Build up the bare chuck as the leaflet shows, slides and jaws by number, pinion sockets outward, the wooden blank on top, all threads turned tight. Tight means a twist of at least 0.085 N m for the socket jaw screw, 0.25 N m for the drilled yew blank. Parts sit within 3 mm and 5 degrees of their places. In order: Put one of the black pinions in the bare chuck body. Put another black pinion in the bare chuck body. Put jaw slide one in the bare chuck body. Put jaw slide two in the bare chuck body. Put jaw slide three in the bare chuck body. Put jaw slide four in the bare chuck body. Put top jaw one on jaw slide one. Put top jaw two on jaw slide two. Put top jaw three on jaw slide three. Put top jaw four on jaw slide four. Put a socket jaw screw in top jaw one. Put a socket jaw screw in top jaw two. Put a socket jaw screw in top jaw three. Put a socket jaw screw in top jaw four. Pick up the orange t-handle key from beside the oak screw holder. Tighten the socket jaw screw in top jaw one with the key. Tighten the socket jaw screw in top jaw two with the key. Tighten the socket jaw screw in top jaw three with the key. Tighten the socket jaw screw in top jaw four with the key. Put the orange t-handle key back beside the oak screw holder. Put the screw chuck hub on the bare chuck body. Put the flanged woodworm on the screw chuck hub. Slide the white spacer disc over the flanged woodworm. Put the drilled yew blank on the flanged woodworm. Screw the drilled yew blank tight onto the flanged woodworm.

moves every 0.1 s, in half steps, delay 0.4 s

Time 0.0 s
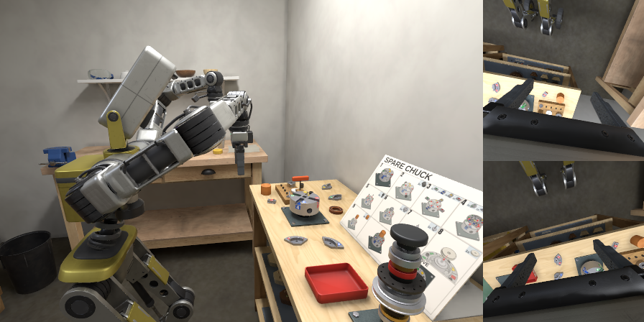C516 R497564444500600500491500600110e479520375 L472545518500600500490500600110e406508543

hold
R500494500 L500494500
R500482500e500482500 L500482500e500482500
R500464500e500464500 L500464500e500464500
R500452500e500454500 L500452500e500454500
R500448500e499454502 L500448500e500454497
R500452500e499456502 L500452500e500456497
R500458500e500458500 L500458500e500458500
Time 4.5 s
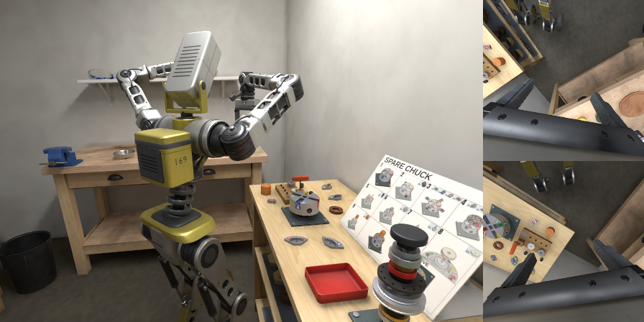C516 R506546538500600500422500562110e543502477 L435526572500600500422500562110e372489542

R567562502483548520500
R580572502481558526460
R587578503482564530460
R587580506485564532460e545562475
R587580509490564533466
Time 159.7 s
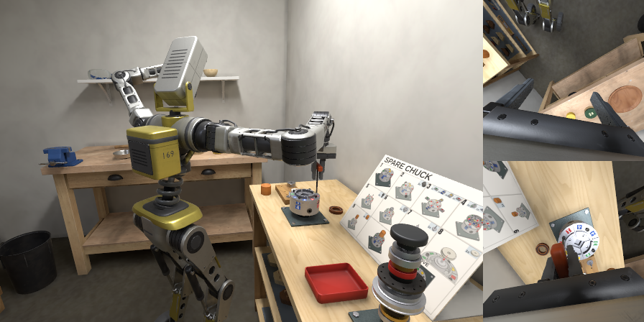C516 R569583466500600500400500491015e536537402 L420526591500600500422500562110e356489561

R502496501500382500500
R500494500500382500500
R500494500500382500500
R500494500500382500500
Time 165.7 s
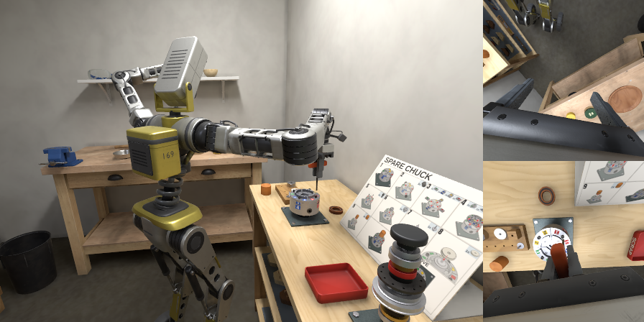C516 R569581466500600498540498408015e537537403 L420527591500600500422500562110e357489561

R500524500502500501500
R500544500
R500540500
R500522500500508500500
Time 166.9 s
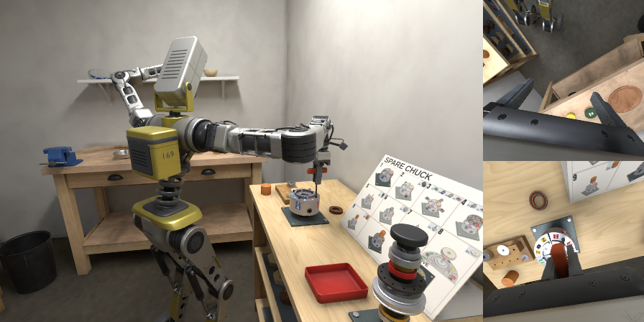C516 R569588466500600499495499400015e536536402 L420527591500600500422500562110e357489561

R499506502499622502500
R499506502500622500500e500504497
R499506502502622501500
R499506502502624501500
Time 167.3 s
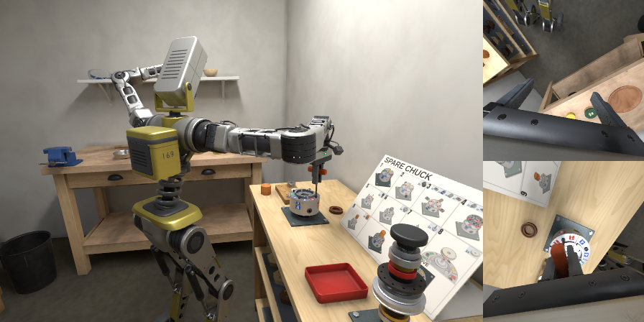C516 R569588466499600500420499440015e536536402 L420527591500600500422500562110e357489561

R499506502502624501500
R499506502502622501500
R499506502502622501500
R499506502502622501500
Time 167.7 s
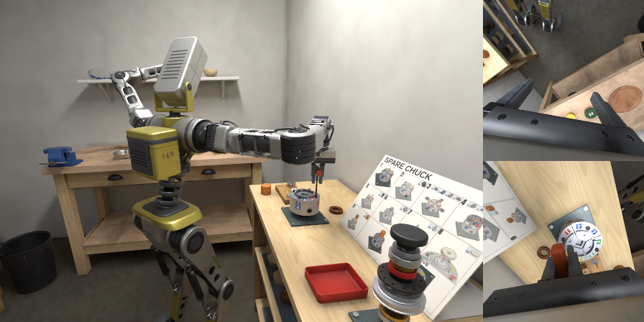C516 R569588466500600501406500535015e536537402 L420527591500600500422500562110e357489561

R499506502502624501500
R500506500502624501500e503506500
R500506500502622501500
R500506500502614501500
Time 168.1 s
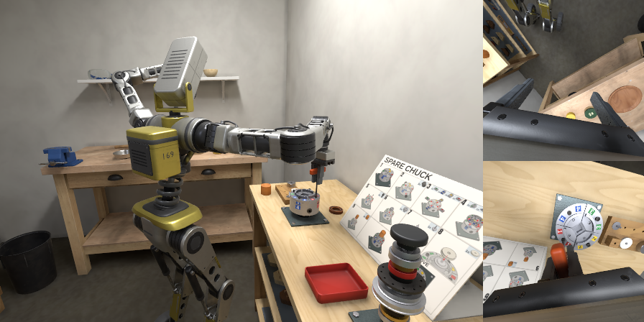C516 R569588466501600501458500591015e536536402 L420527591500600500422500562110e357489561

R500500500502574501500
R500492503500522500500
R500490503500458500500
R499490502500410500500
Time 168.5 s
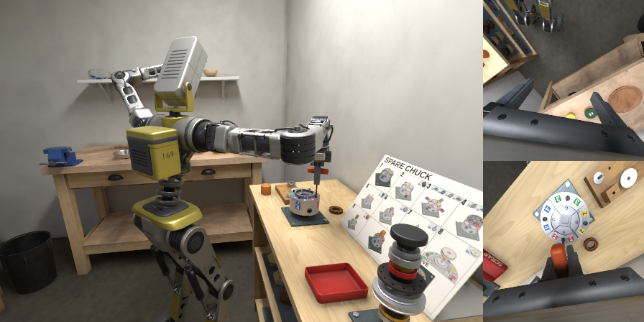C516 R569588466501600500543499590015e536537402 L420527591500600500422500562110e357489561

R498492499500388500500
R500494500500384500500
R500494500500382500500
R500496500499382502500
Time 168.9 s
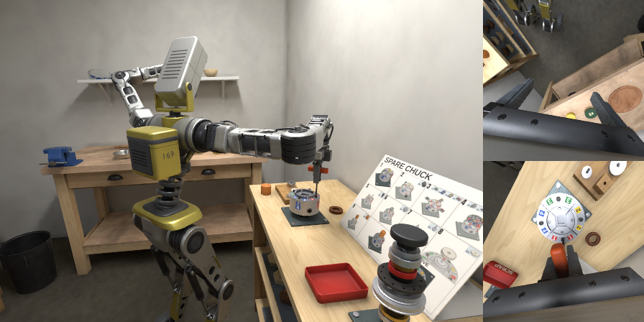C516 R569586466501600501542499591015e536536402 L420527591500600500422500562110e357489561

R500494500500382500500e506508502
R499494502500382500500
R500494500500382500500
R498496499500382500500
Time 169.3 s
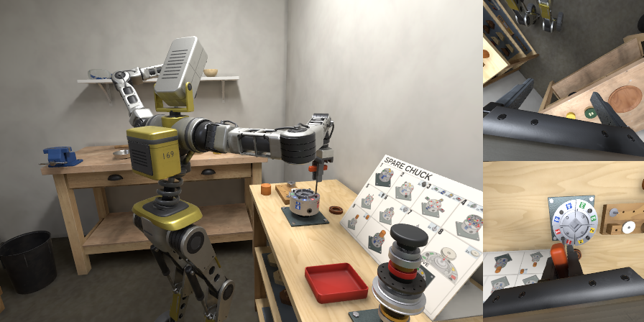C516 R569585466500600501450499587015e536536402 L420527591500600500422500562110e357489561

R500496500500382500500
R498496499500382500500
R498494499500382500500
R500494500500382500500
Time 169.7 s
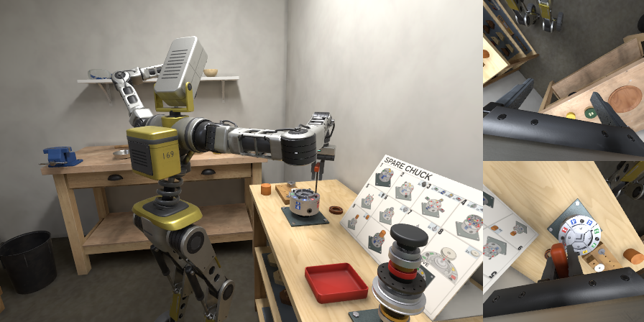C516 R569584466499600501402499519015e536537402 L420527591500600500422500562110e357489561

R500494500500382500500
R501496498500382500500
R501494498500382500500
R500494500500382500500
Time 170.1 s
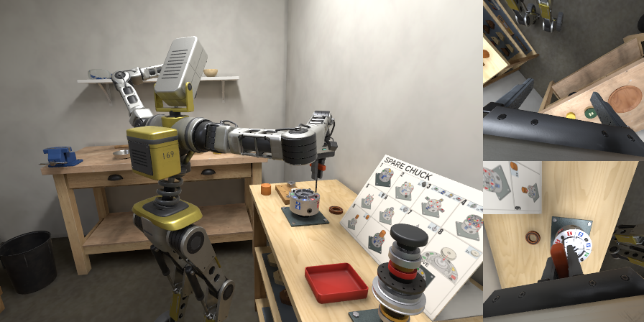C516 R569583466498600500415499447015e537537402 L420527591500600500422500562110e357489561

R500494500500382500500
R500496500500390500500e501504498
R500498500500430500500
hold
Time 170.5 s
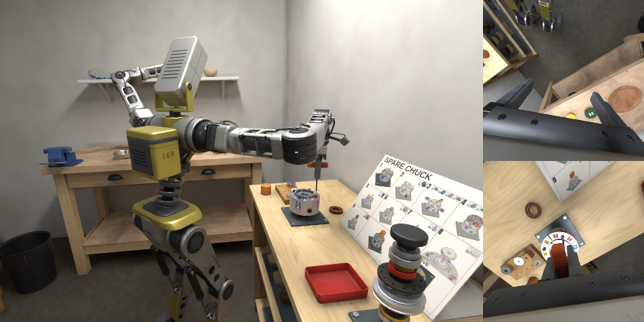C516 R569582466499600499485499401015e537537403 L420527591500600500422500562110e357489561

R500500500502496501500
hold
R501500498500500500500
R500504500
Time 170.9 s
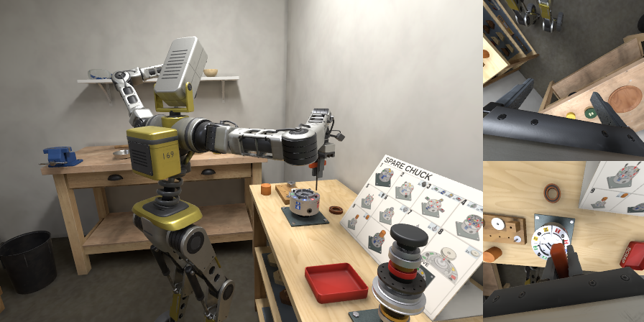C516 R569581466500600498546499411015e537537403 L420527591500600500422500562110e357489561

R500522500
R500540500
R501538498
R500522500500508500500
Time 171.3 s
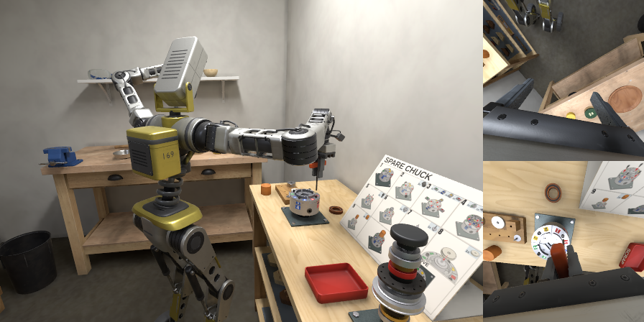C516 R569581466499600499547499412015e537537403 L420527591500600500422500562110e357489561

R500512500500550500500
R499514502500594500500
R499514502502618501500
R499514502502622501500
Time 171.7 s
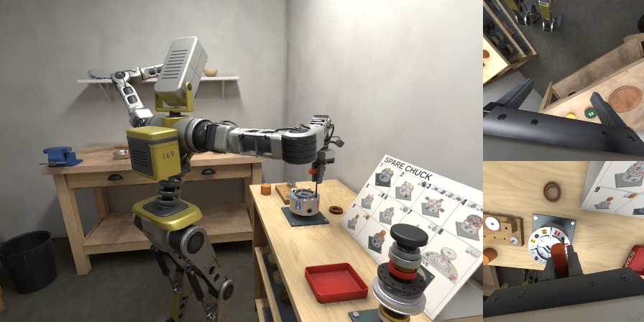C516 R569587466500600499546499411015e537537403 L420526591500600500422500562110e357489561

R499514502502622501500e500504497
R499514502502622501500e500508497
R497514503502622501500
R499514504502624501500
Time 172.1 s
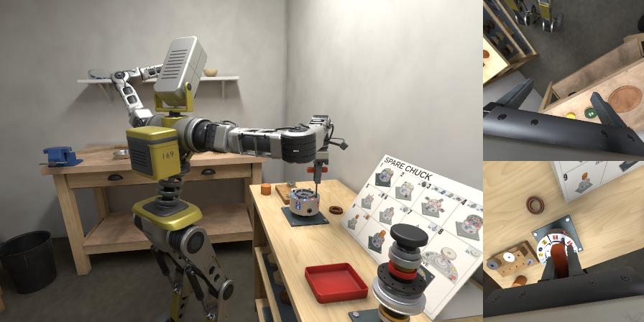C516 R569587466500600499481499402015e536536402 L419527591500600500422500562110e357489561

R500514503502624501500
R500514503503622503500
R502514501503622500500
R503514503503624500500
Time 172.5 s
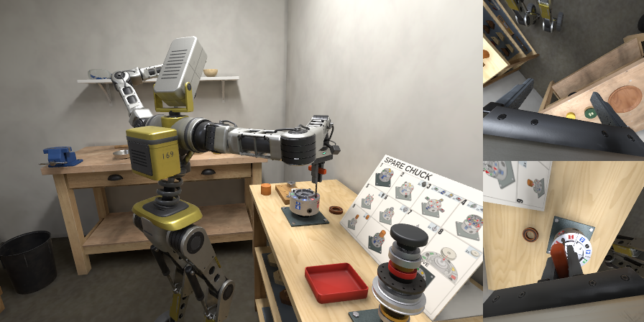C516 R569587466500600500412500452015e536537402 L419527591500600500422500562110e357489561

R503514503500624500500
R504514501500622500500
R503514500501622498500
R503514500501624498500
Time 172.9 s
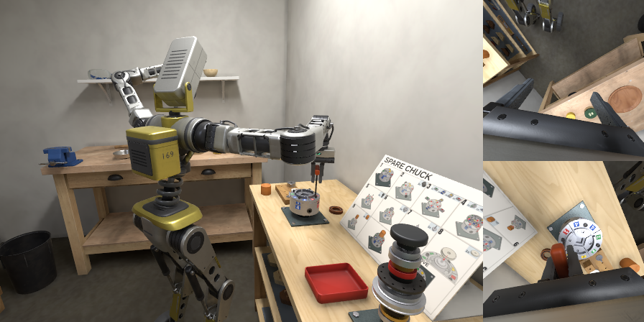C516 R569587466500600501412500548015e536536402 L419527591500600500422500562110e357489561

R503514500500624500500e501504498
R504514498500624500500e501508498
R503514497500622500500
R503512497500614500500
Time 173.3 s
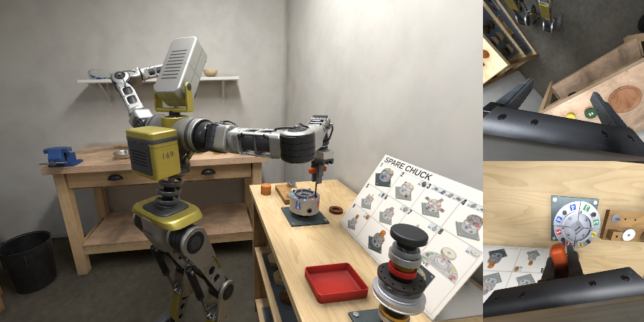C516 R569587467501600501481499598015e536536402 L419527591500600500422500562110e357489561

R503506497497574500500
R503500497497522500500
R501496498497460500500
R500492497500410500500
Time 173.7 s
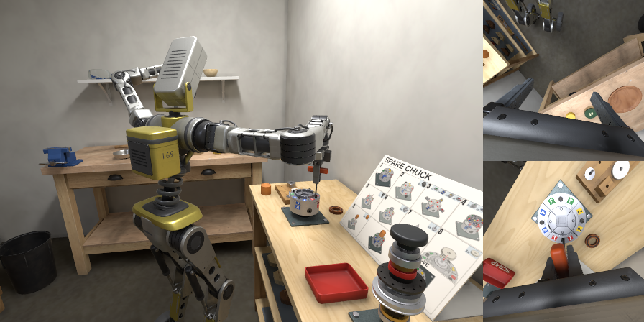C516 R569587467502600501563498578015e536537402 L419527591500600500422500562110e357489561

R500492500500388500500
R500494500500384500500
R499496502500382500500
R499494502500382500500
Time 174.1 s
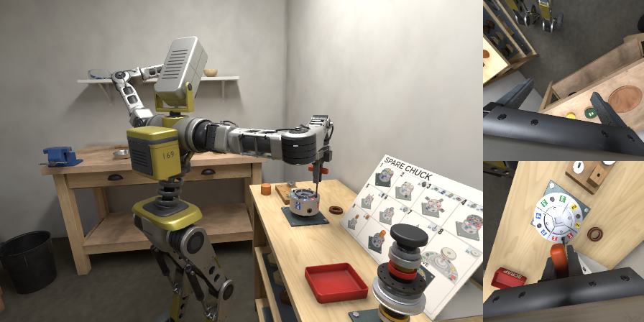C516 R569587466501600499555500584015e536537402 L420526591500600500422500562110e357489561

R499494502499382502500
R500494500499382502500e504506501
R500496500500382500500
R500496500500382500500
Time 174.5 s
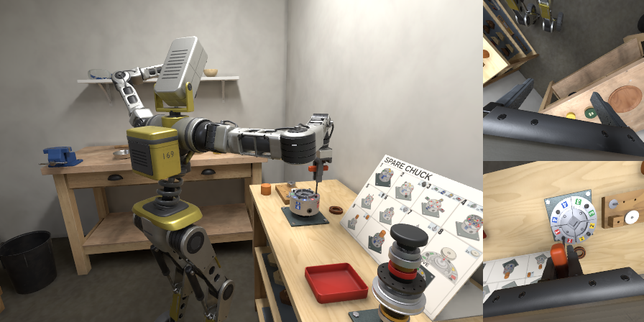C516 R569585466501600501473499596015e536536402 L420526591500600500422500562110e357489561

R498496499500382500500
R500494500500382500500
R500494500500382500500
R500496500500382500500
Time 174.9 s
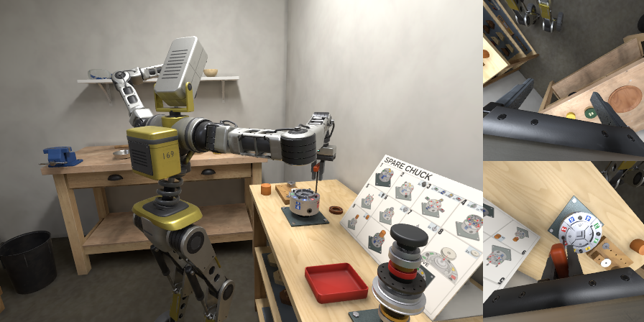C516 R569584466500600501405499533015e536537402 L420526591500600500422500562110e357489561

R498496499500382500500
R498494499498382499500
R498494499498382499500
R500494500499384502500e504506501
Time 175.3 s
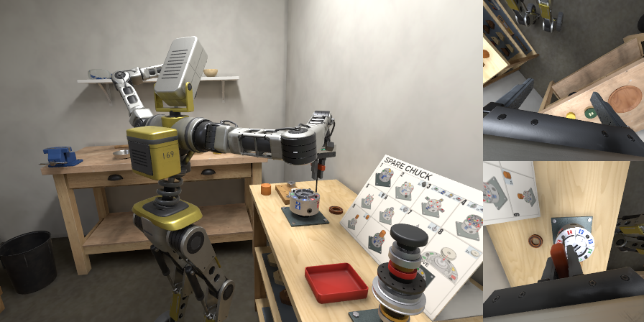C516 R569583466499600501409499459015e536537402 L420526591500600500422500562110e357489561

R500494500499384502500
R501496498500390500500
R500498500500428500500
hold
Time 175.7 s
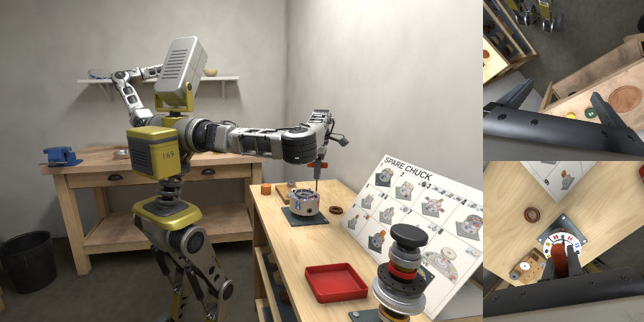C516 R569582466499600499471499404015e537536403 L420527591500600500422500562110e357489561

R502500501500496500500
hold
R500504500
R500524500502500501500
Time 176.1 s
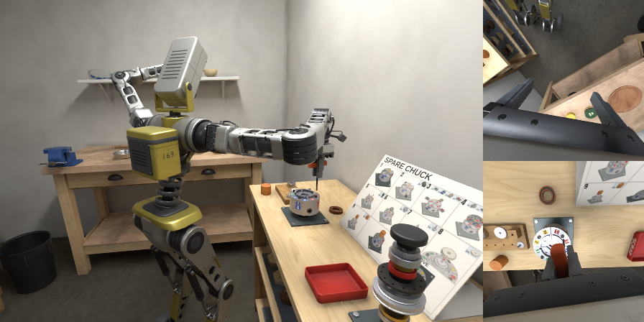C516 R569581466500600498533499406015e537537403 L420526591500600500422500562110e357489561

R500542500
R500538500
R500522500500508500500
R500512500500548500500
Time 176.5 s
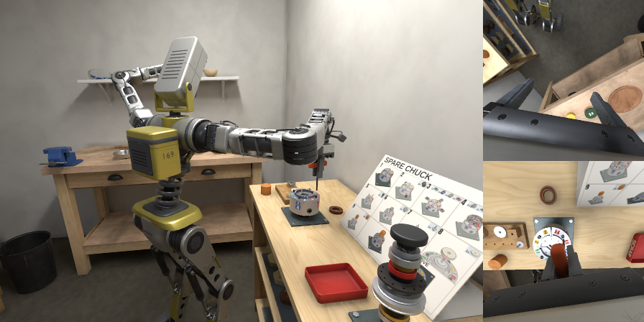C516 R569582466500600499533499406015e537537403 L420527591500600500422500562110e357489561

R499514502502594501500
R499514502502616501500
R499514502500622503500e500504497
R497514500502622504500e501508498
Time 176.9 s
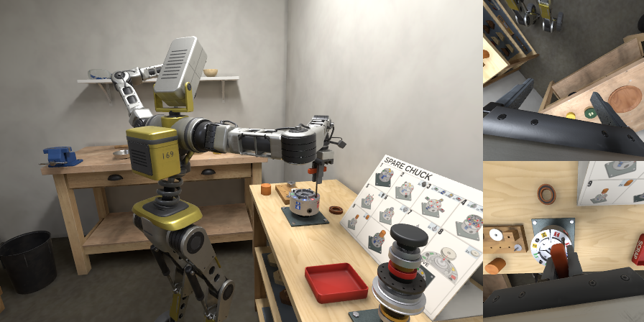C516 R569587466499600499528499404015e537537403 L419527591500600500422500562110e357489561

R497514500502624504500
R497514500500624503500
R497514500500622503500
R499514502500622503500
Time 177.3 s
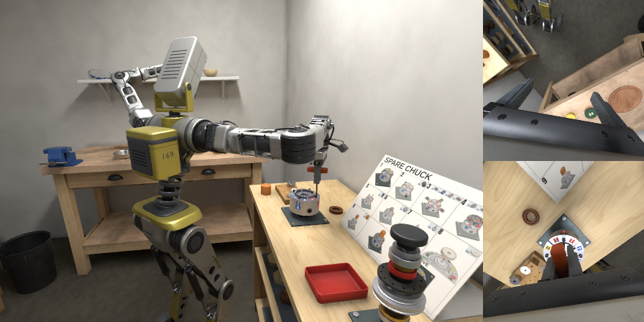C516 R569587466500600501439501421015e536537402 L419527591500600500422500562110e357489561

R499514502502624504500
R499514502502624504500
R500514500500622503500
R500506500500622500500
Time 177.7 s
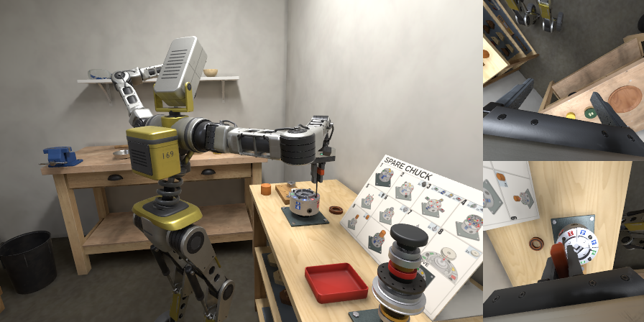C516 R569587466501600501401501486015e536537402 L419527591500600500422500562110e357489561

R500506500500622500500
R500506500502622501500e503506500
R500506500502622501500
R500506500500622500500
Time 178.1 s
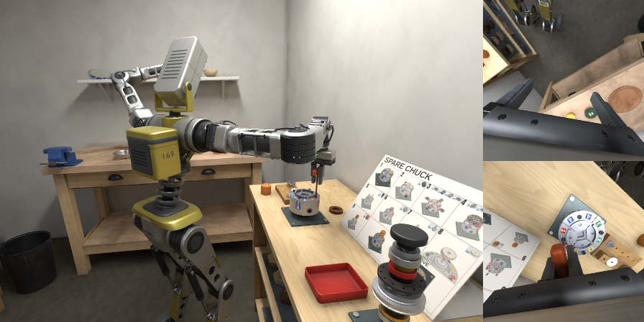C516 R569588467501600501427500568015e536536402 L420527591500600500422500562110e357489561

R500506500500622500500
R500506500502624501500
R500504500502616501500
R500498500502574501500
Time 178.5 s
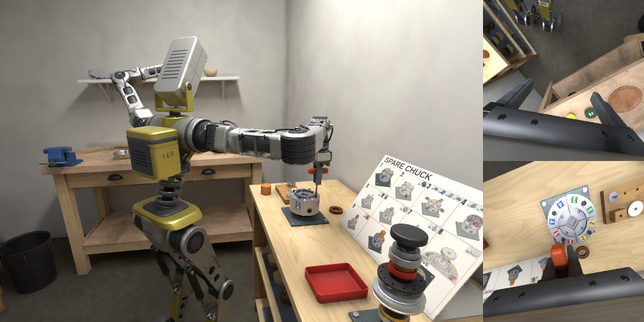C516 R569588466502600500506500600015e536537402 L420527591500600500422500562110e357489561

R500492500500520500500
R500488500500458500500
R500490500500410500500
R502492501500388500500
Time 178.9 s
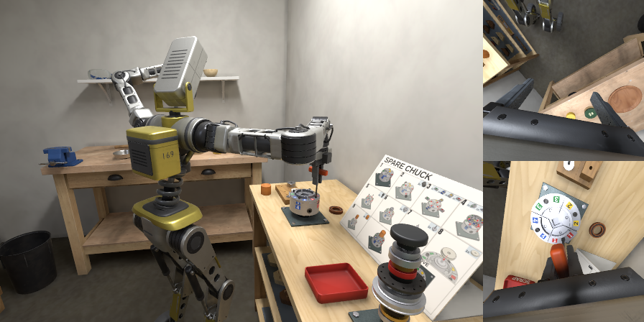C516 R569588466501600499578500563015e536537402 L420527591500600500422500562110e357489561

R502494501500382500500
R500494500500382500500e500504497
R500494500500382500500
R499494502500382500500
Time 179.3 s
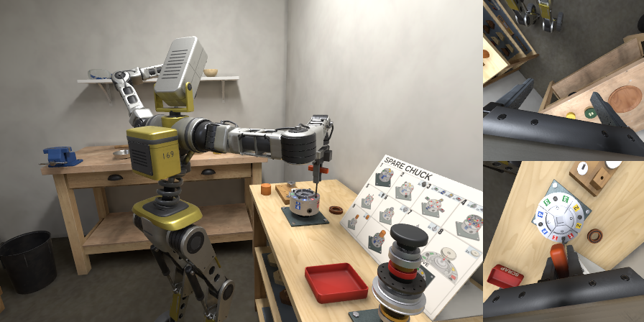C516 R569586466501600499549500587015e536536402 L420526591500600500422500562110e357489561

R499496502499382502500
R500496500500382500500
R500496500500382500500
R500494500500384500500
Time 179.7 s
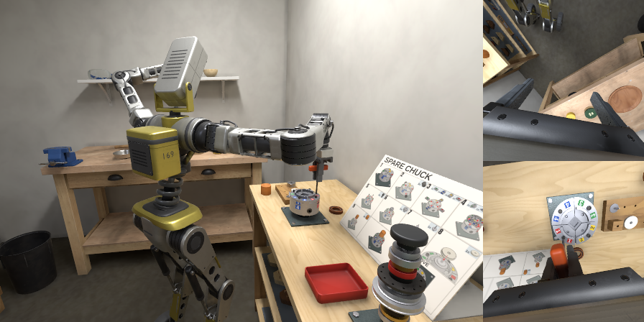C516 R569585466501600501466500594015e536537402 L420526591500600500422500562110e357489561

R499494502500382500500
R500494500500382500500e504506501
R498496499500382500500
R500496500500382500500
